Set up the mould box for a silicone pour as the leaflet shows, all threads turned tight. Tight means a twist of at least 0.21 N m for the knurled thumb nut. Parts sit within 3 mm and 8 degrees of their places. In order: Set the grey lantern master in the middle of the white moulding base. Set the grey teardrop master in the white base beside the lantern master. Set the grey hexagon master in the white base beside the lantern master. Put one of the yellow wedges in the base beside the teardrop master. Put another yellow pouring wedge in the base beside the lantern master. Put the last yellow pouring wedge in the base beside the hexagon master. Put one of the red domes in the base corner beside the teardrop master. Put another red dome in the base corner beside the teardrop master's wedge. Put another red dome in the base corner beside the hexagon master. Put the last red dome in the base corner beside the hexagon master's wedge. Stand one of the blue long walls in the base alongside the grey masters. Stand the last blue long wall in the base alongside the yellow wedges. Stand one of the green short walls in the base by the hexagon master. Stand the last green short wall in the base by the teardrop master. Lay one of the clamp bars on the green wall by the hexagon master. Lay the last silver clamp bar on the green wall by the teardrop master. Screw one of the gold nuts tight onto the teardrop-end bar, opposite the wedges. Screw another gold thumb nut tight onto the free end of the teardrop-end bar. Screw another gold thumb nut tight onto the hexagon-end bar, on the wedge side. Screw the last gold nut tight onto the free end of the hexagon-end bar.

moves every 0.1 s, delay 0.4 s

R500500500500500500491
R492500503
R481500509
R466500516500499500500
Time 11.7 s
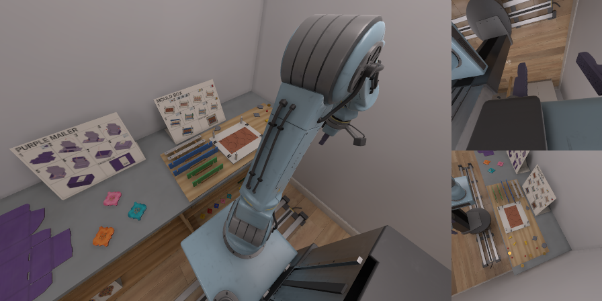C550 R597608355500600501579499561072e538519313 E462550

R453500521
R444500525500499500500
R444501526500498500500
R444502526500498500500
R443502526500498500500
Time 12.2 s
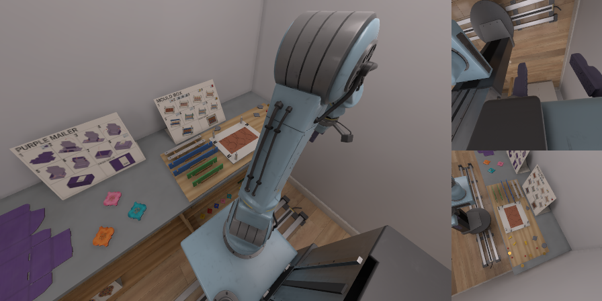C550 R586608360500600501579500562063e534518311 E462550

R443503525
R444504525500498501500
R443505526
R444505526500498500500
R443507526500498500500
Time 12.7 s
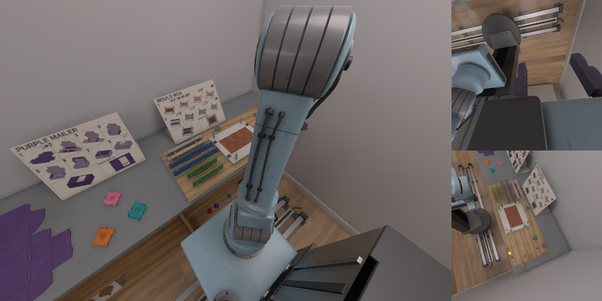C550 R554608374501600501576499564063e526517309 E462550

R444508526500498500500
R445510525500498501500
R445511525501498501500
R445513525501498500500
R445516525500498500500
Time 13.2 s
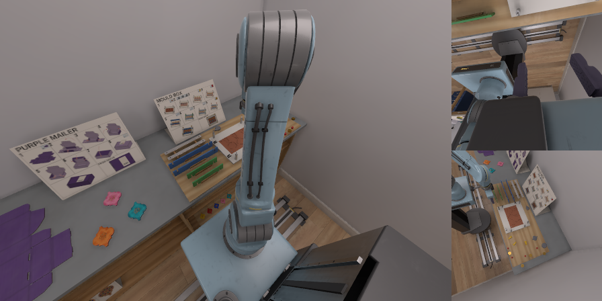C550 R526611387500600500574500567063e519519317 E462550

R445520525500498501500
R447522524500498501500
R449526524501498500500
R451531523501498500500
R456537520
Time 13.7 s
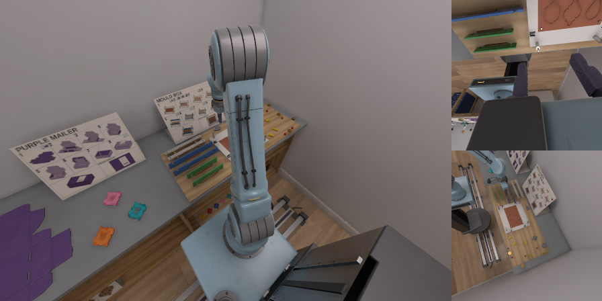C550 R495618401500600500572500570063e508525331 E462550

R460544518500499500500
R471547515500498500500
R480549510
R489543506
R495533502
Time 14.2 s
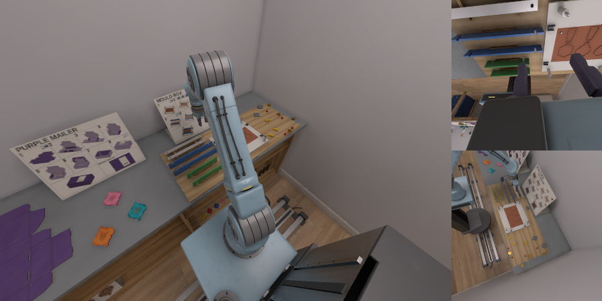C550 R468634413500600500569500572063e493540348 E462550

R500517501
R501506500
hold
hold
hold
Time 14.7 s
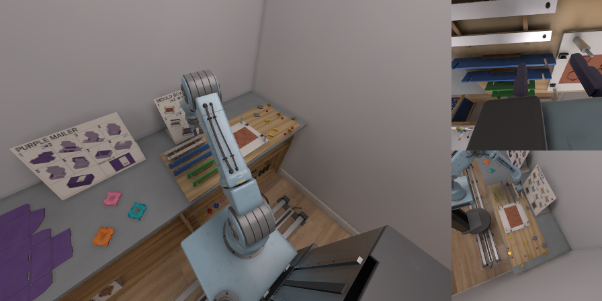C550 R457658417500600500568500573063e484555359 E462550

B500498500
B500492500
B500484500
R501500501 B500476500
B500469500
B500462500
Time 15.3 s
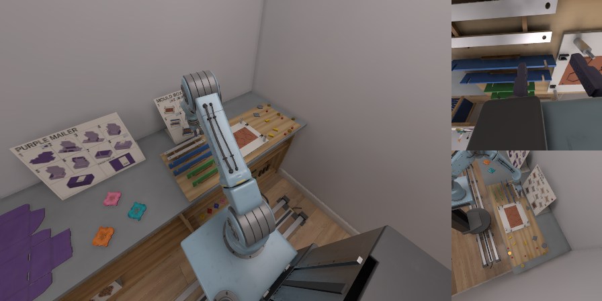C550 R458658417500600500568500573063e483556360 E462550

B500455500
B500449500
B500445500
B500440501
B500438501
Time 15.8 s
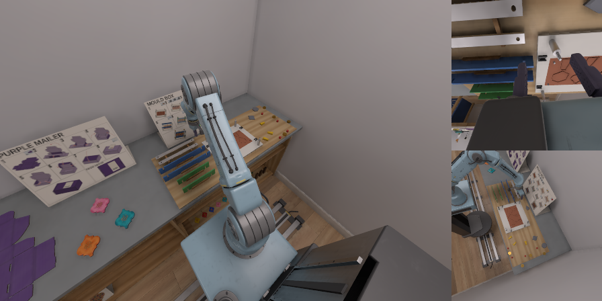C550 R458658418500600500568500573063e482556358 E462550

B500434500
B500433500
B500431500
B500431500
B500433500
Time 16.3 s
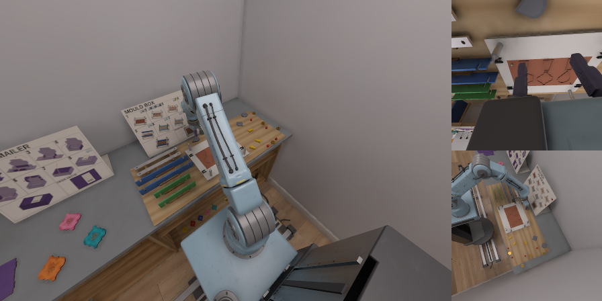C550 R458658417500600500568500573063e481556358 E462550

R499500499500499500500 B500436501
B500437501
B500440500
B500445500
B500452500
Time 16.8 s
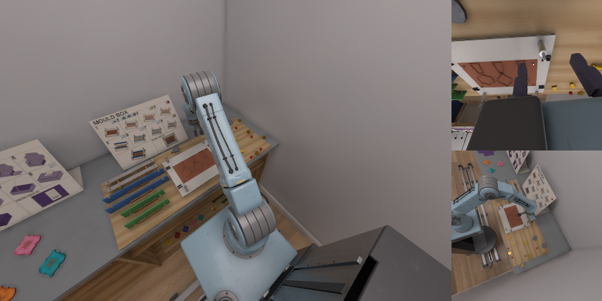C550 R458658418500600500568500573063e481556358 E462550

B500458500
B500465500
B500471500
B500481500
hold
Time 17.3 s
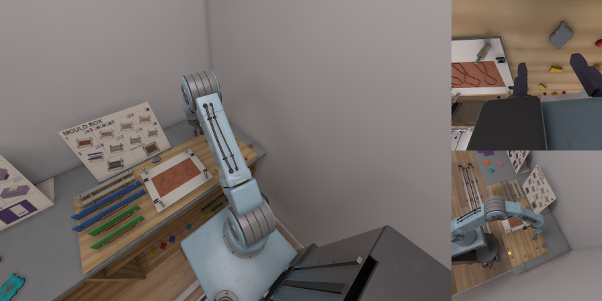C550 R458658417500600500568500574063e482556358 E462550

hold
hold
hold
hold
hold
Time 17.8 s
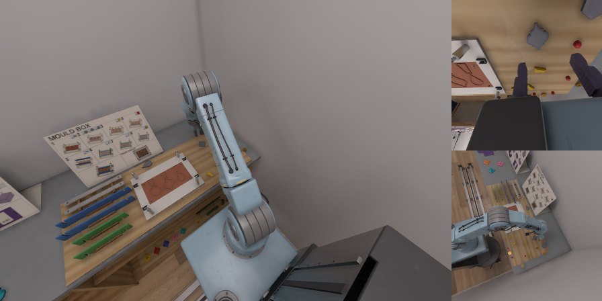C550 R458658417500600500568500574063e484556360 E462550

E505500
E526502
E559505
E591508
E611510
E614511
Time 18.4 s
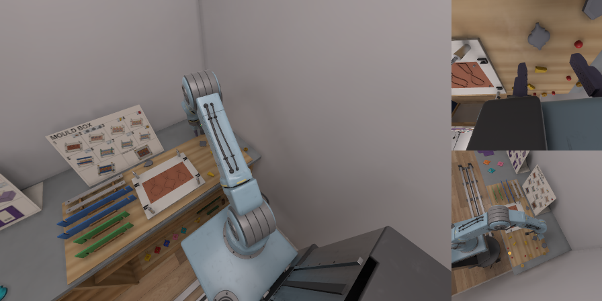C550 R460658418500600500568500573063e485556360 E463550

E596509
E564506
hold
hold
hold
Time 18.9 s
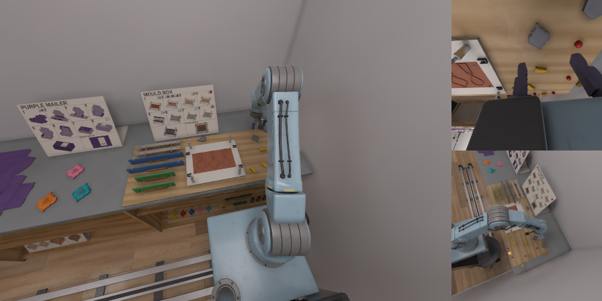C552 R543658419500600500593500536063e541555355 E488552

hold
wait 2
R500510500
R500521500
R500531500
R500535499
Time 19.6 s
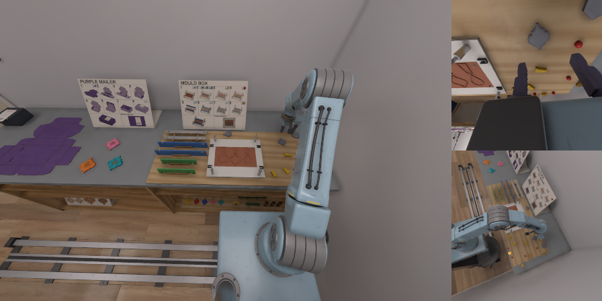C553 R583657405500600500599500515063e567555344 E501554

R500530500500501500500
R500519500
R500509500
R500503500
hold
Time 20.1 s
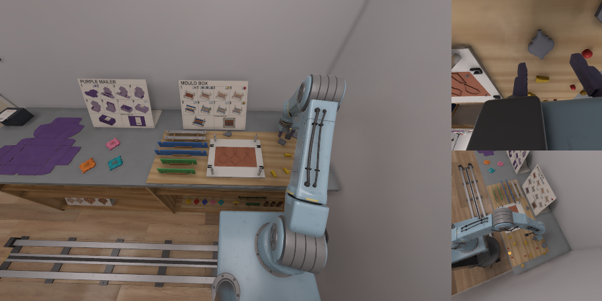C553 R583667405500600500599500515063e568562349 E501554

hold
R500503499
R500508497
R500512498
R501513499
